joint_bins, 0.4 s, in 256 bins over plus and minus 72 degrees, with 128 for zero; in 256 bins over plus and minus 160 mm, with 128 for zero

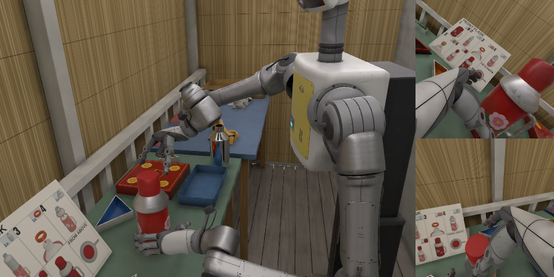R joints 60 32 -51 125 -158 109 -51, 567 1 296, 41 47 -78, 75 -67 0, 96, tips 9 -5 134, 25 105 137, 6 108 135, -11 43 72. L joints -6 21 -16 107 -146 20 -117, 544 83 116, 43 -85 -31, -89 -45 0, 104, tips 6 31 122, 25 -133 120, 7 -133 122, -11 -134 118. Torso joints 778. Base. Camera 366 926 773, 3 -92 -39, -100 -1 -4

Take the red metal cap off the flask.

134 129 112 121 129 118 141 207 129 132 128 128 127 128 128 123 128 128 128 128 132 114 128 117 125 127 118 255 128 125 129 128 133 132 128 133 132 128 133 132 128 128 128 128
